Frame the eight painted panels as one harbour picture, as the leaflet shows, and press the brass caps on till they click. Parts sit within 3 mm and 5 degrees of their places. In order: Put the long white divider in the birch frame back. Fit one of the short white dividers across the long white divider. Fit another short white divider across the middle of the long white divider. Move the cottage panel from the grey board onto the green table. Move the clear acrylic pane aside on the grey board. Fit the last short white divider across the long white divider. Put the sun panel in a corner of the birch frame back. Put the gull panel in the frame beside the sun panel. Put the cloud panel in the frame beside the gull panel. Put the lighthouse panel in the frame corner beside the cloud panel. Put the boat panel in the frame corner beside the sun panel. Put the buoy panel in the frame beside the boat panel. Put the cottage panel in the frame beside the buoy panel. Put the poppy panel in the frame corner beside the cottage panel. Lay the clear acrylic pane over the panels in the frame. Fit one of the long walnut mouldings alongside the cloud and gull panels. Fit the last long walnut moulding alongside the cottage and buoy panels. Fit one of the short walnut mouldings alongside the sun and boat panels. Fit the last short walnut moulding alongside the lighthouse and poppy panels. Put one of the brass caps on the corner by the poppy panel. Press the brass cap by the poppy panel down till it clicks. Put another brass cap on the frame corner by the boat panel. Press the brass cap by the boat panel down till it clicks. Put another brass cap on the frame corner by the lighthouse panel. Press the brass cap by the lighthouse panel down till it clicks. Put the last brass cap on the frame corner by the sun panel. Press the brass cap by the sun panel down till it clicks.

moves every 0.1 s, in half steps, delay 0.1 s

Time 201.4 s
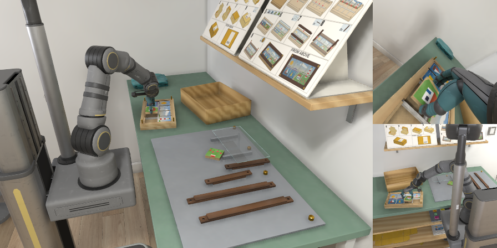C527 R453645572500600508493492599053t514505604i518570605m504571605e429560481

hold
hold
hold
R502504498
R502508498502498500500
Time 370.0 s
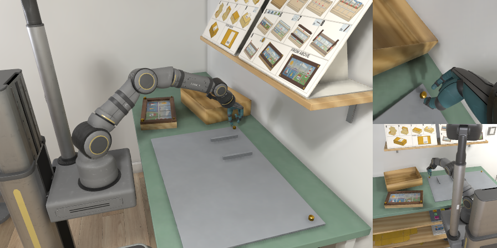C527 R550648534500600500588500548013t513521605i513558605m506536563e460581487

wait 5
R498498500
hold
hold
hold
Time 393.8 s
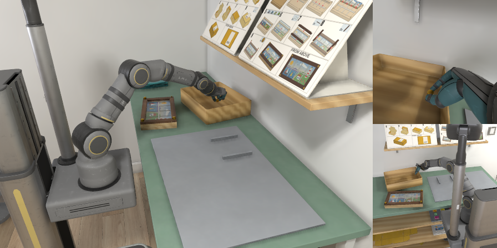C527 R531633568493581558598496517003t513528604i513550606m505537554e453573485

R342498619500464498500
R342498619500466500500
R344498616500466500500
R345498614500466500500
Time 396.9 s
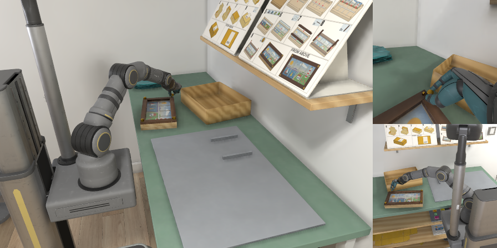C527 R478641610472582550584495555003t514528604i513550606m505537554e440581502

R496504513
R496504513
R498504513
R498504511
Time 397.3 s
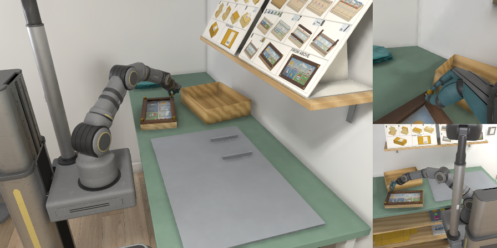C527 R477642612472582550584495555003t514528604i513550606m505537554e440582504

R497506509
R497508507
R499512504
R500512502
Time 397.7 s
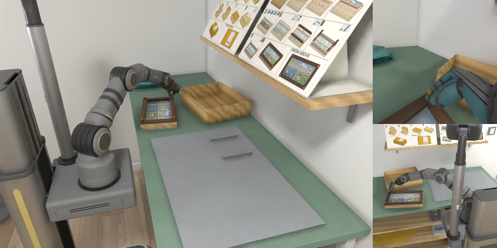C527 R477643614472582550584495555003t514528604i513550606m505537554e439584505

R502514500t499506499
R502510498
hold
hold
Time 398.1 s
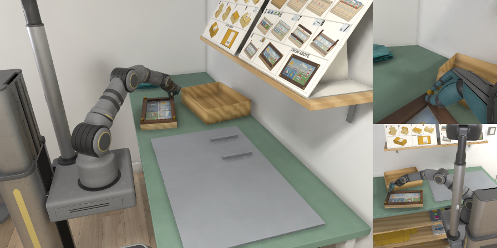C527 R477645614472582550584495555003t513527605i513550606m505537554e440585506

Rt500508497i501491497
Rt500509497i501490497m500500499
Rt500511496i502489496
Rt500512496i502487495
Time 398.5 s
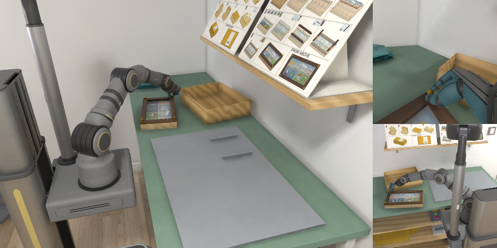C527 R477645614472582550584495555003t513528604i513550606m505537554e440585506

Rt500506498i501494498
Rt500499500i500501500m500500501
Ri500501500
Rt500498500i500501500
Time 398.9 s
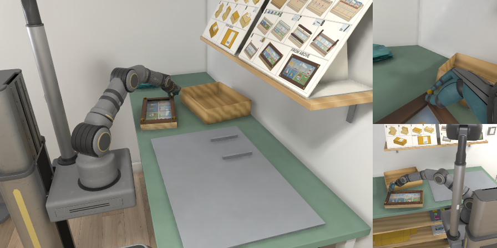C527 R477645614472582550584495555004t514528604i513550606m506537554e440585506

Rt499498500i499502500
Rt499497500i499503500
Rt499496500
Rt499495501i500502500
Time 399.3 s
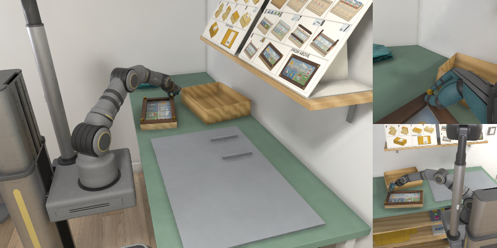C527 R477645614472582550584495555006t514526604i513553606m506537554e440585506

Rt498495501
hold
R500496500t498496500
R500486500t498496500
R498478500497496494500t498504500i501493499m500499508
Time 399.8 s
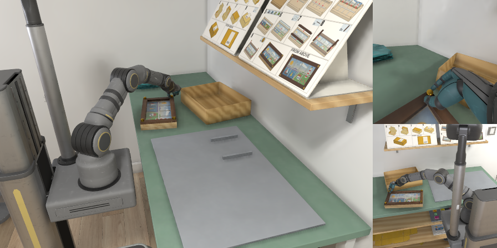C527 R477645614472582550584495555010t514523604i513555606m506537554e440585506

R496472501493490485500t499505500
R494476503487482474500t500505500i501494500
R494484503484478468500t500505500i500496500
R496490503482476465500t500504500i500496500
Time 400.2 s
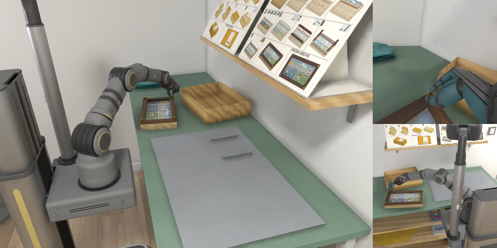C527 R476642615476586546580491559003t513527604i514548606m506536562e439585506

R496494501482476465500t500504500i500495500
R498494500480476465500t500505500i501495500
R498496500482476465500t500505500
R498496502480476465500t500505500
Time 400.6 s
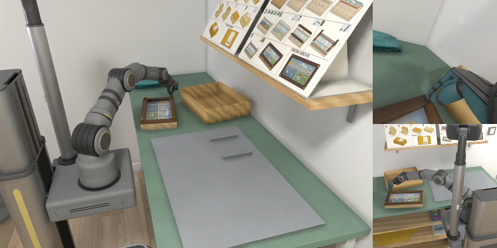C527 R476641615487593534570484570000t513532605i514543605m506536562e437586507

R498498502481476463500t500502499i500497499
R498498500481476463500t500504498i500494498m500500499
R496498501481476463500t500504498m500500497
R496504501485480470500
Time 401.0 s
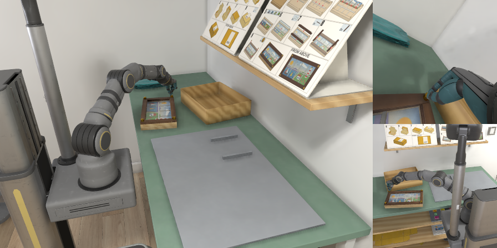C527 R476641615501597524557480580000t513533604i514542605m506536562e435588509

R498510500488486480500m500500497
R500514500i501496499
R502516498m500500498
R502518498t501507498i501493498
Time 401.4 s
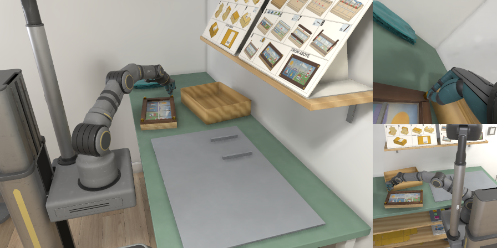C527 R476642615510598518549479585000t512533604i514542605m506536558e434589510

R502522498
Rt501507498i501492497
R504522497
R504522499t501508498
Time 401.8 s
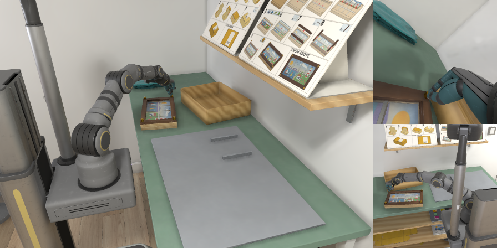C527 R476642615511598519548478585000t512534604i514543605m506536557e434589510

Rt501509497i502489496
Rt501510497i502488495m500501499
R504520499t501511496i502487495m500501498
Rt502512495i503486494
R504514499
R504500499t502514495i503484493m500500499
R504476499t502515494i503483492m500500498
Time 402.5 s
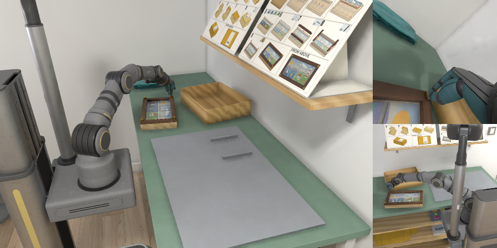C527 R475642615511598519548478585000t512534604i514543605m506537556e434589510

R504442499
R504408497t502512495i502487494m500500499
R502384498t502496500i499505500m500499503
R501388496t502478501i498523501m500499506
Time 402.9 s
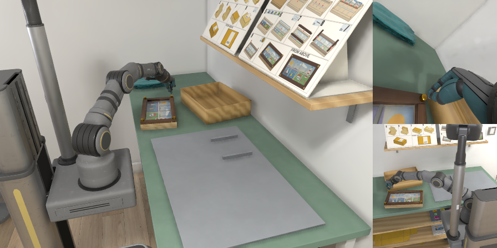C527 R476637615511598518548479585000t511535604i515541605m506537554e434588509

R500410498t501472501i498526501m500500508
R502438498i498524500
R502464498
hold
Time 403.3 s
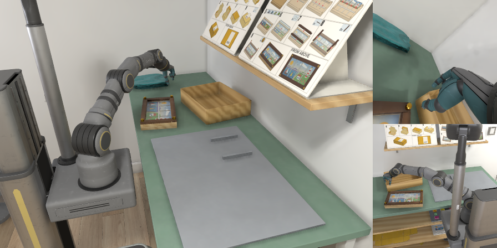C527 R476622615511598518548479585028t513511605i513566606m506537562e435587509

hold
hold
hold
hold
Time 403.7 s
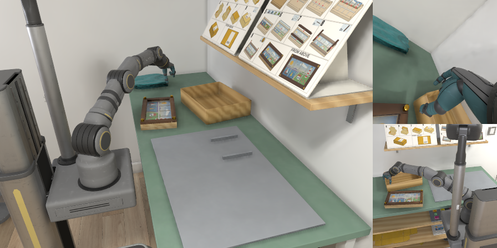C527 R476620615511598518548479585035t513506605i513572605m506537562e435588509

hold
hold
hold
hold
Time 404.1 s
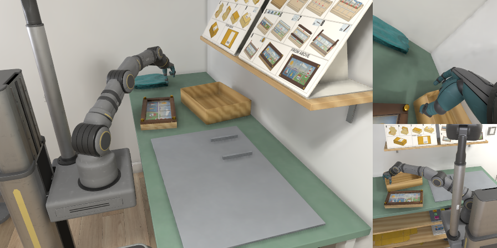C527 R476620615511598518548479585036t513506605i513572605m506537562e435588509

hold
hold
hold
hold
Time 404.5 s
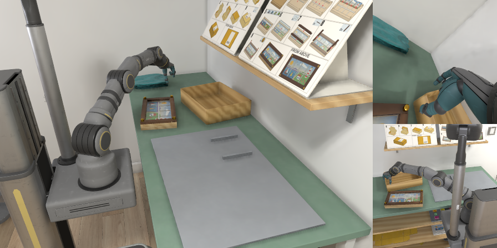C527 R476620615511598518548479585036t513506605i513572605m506537562e435588509

done
